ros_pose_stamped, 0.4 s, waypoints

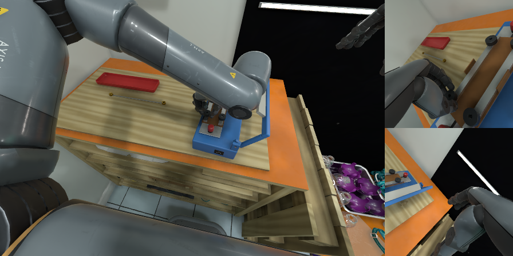R 522 -303 320, 0 0 -100, 97 26 0, 96, tips 17 -13 122, 29 106 123, 6 107 125, -18 107 121. L 478 31 112, 0 0 -100, -48 -88 0, 19, tips 16 -29 124, 25 -66 125, 6 -63 125, -14 -43 56. Base. Camera 123 15 482, 59 12 -80, 19 -98 0
right_pose: {position: {x: 0.5220, y: -0.3030, z: 0.3204}, orientation: {x: 0.609, y: 0.793, z: -0.002, w: 0.000}}
right_gripper: {position: 0.0960}
right_thumb: {thumb_x: 0.0169, thumb_y: -0.0128, thumb_z: 0.1219}
right_index: {index_x: 0.0291, index_y: 0.1060, index_z: 0.1235}
right_middle: {middle_x: 0.0056, middle_y: 0.1070, middle_z: 0.1246}
right_ring: {ring_x: -0.0180, ring_y: 0.1069, ring_z: 0.1211}
left_pose: {position: {x: 0.4780, y: 0.0312, z: 0.1118}, orientation: {x: 0.968, y: -0.249, z: -0.001, w: 0.002}}
left_gripper: {position: 0.0191}
left_thumb: {thumb_x: 0.0158, thumb_y: -0.0288, thumb_z: 0.1237}
left_index: {index_x: 0.0252, index_y: -0.0657, index_z: 0.1245}
left_middle: {middle_x: 0.0056, middle_y: -0.0630, middle_z: 0.1246}
left_ring: {ring_x: -0.0136, ring_y: -0.0428, ring_z: 0.0561}
base: {forward: 0.0000, left: 0.0000, turn_left: 0.000}

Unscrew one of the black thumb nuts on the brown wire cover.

right_pose: {position: {x: 0.5222, y: -0.3031, z: 0.3203}, orientation: {x: 0.609, y: 0.793, z: -0.002, w: 0.000}}
right_thumb: {thumb_x: 0.0168, thumb_y: -0.0127, thumb_z: 0.1219}
right_index: {index_x: 0.0291, index_y: 0.1059, index_z: 0.1235}
right_ring: {ring_x: -0.0180, ring_y: 0.1068, ring_z: 0.1211}
left_pose: {position: {x: 0.4778, y: 0.0308, z: 0.1116}, orientation: {x: 0.829, y: -0.559, z: -0.001, w: 0.001}}
left_gripper: {position: 0.0263}
left_thumb: {thumb_x: 0.0158, thumb_y: -0.0258, thumb_z: 0.1237}
left_index: {index_x: 0.0253, index_y: -0.0684, index_z: 0.1245}
left_middle: {middle_x: 0.0056, middle_y: -0.0682, middle_z: 0.1246}
left_ring: {ring_x: -0.0134, ring_y: -0.0424, ring_z: 0.0562}
